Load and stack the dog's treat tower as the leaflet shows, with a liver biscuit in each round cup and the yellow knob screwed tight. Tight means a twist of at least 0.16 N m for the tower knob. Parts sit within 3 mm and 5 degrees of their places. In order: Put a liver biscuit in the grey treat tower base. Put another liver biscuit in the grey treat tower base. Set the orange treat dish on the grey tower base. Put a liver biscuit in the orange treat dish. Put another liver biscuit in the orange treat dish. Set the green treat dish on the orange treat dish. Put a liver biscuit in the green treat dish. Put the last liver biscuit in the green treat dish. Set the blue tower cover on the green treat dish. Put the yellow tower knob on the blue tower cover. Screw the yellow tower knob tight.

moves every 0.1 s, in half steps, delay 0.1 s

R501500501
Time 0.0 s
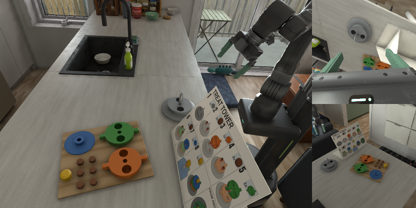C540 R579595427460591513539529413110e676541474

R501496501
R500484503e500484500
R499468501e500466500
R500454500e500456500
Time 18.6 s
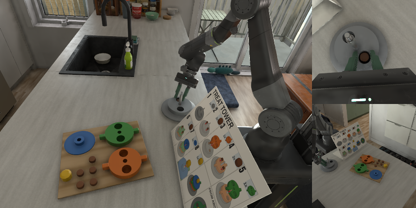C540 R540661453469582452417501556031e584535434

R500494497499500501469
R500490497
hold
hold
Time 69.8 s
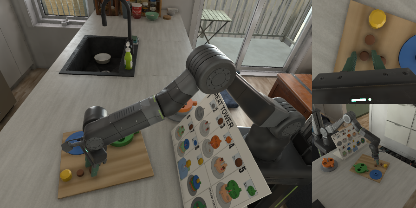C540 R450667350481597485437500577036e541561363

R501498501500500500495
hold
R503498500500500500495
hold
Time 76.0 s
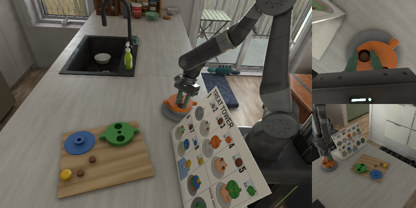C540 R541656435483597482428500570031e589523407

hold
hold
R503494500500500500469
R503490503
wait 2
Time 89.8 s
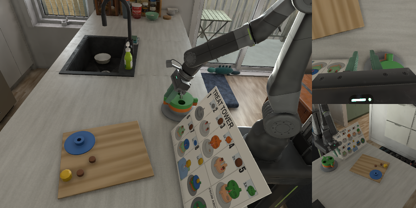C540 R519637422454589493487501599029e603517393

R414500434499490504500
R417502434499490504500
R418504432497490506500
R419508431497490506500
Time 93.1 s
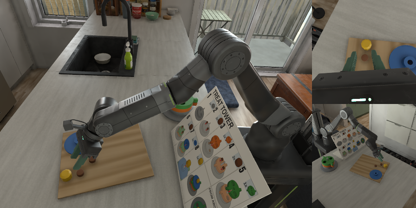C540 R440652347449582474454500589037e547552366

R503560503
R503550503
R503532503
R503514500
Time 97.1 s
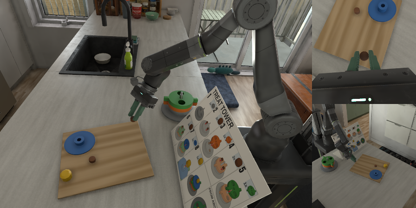C540 R486646403456582462434500575023e571531397

R576484574501490499500
R578484575500490497500
R576484574500490500500
R578486572500490500500
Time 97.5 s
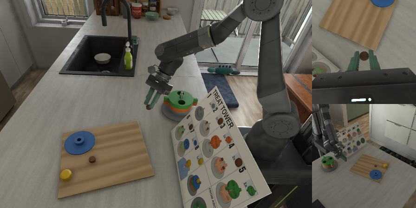C540 R503642419460582459428500570023e580527405

R581484572501490499500
R581484572501488499500
R579486571501490499500
R579486571500490500500
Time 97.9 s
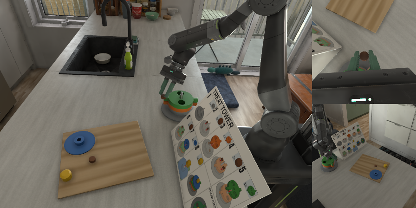C540 R520639435463582456423500564023e587525412

R579484568500490500500
R572486561501490499500
R562488551500492497500
R545492537500494497500
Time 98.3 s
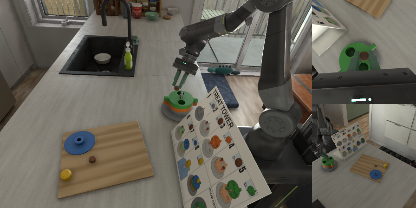C540 R536636449466582453419500558023e594525418

R527494524501496499500
R513496510
hold
hold
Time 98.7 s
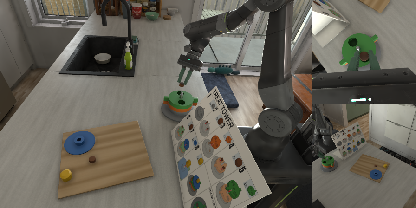C540 R541635454468582453417500556023e596525421

hold
hold
hold
R500500494
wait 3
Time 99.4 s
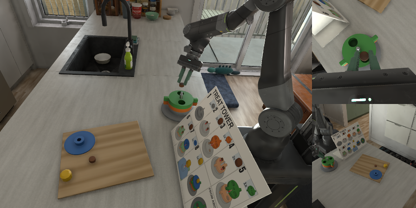C540 R541636453468582453417500556023e596525421

R501518499
R501538499
R500550497
R501552496
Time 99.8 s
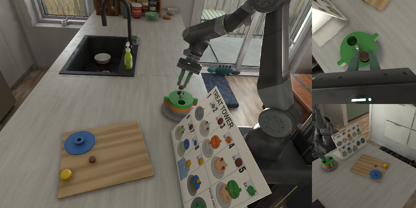C540 R541641454468582453417500556023e594526423

R501544496
R501528499
R501514499
R503504497500500500510
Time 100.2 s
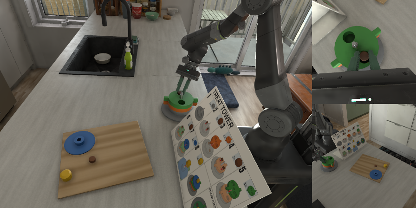C540 R541649453468582453417500556023e590530427

R503498497500500500508
hold
hold
hold
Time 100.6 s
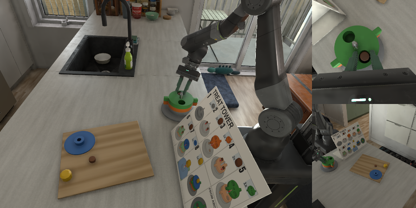C540 R541650453468582453417500556031e590530428

hold
hold
R500482497
R497464494
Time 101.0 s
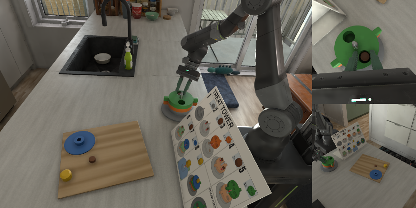C540 R541649453468582452417500556031e590530428

R480450478500502500500
R460450458501504499500
R442470439501506499500
R432494429501508499500
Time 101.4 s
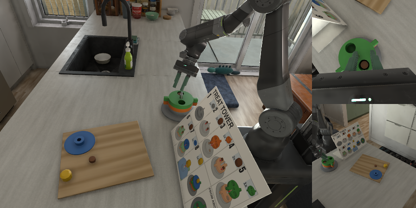C540 R535640447468583454418500558031e592526420

R426508426501508499500
R426510426503508500500
R428510425503508500500
R429508426503508497500
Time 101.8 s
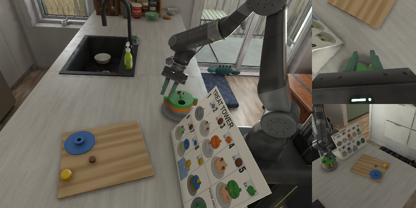C540 R519641432466584457422500563031e587525412

R428508428503508497500
R426510426501508499500
R426508426503510500500
R426508426503510500507
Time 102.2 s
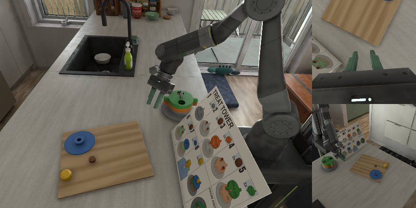C540 R502644416466585461426501567031e580527405

R429508426501508499500
R429508426501508499500
R428508428503508500500
R428508428503508500500
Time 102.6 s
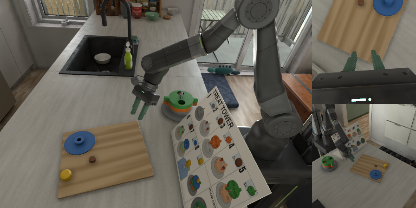C540 R486646400465586464430501572038e572530397

R429508426501508499500
R429508426501508499500
R428508428501508499500
R428508428503508500500
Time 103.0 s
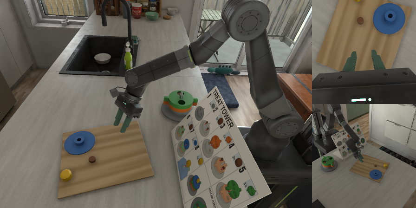C540 R470648384464588468435501576038e563535388

R428508428503508500500
R431508428501508499500
R438508438501508499500
R448506447503508500500
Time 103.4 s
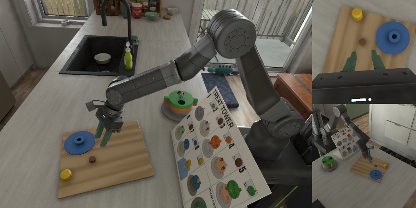C540 R455650369464589472439501580038e554543379

R464502462
R477500475500502500500
R490500490
hold
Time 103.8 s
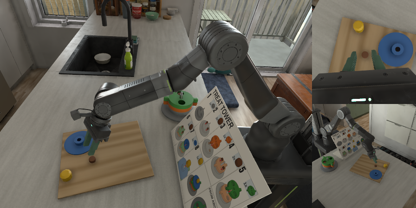C540 R447651361464589474442500582038e548549374

hold
hold
hold
R503498503
hold
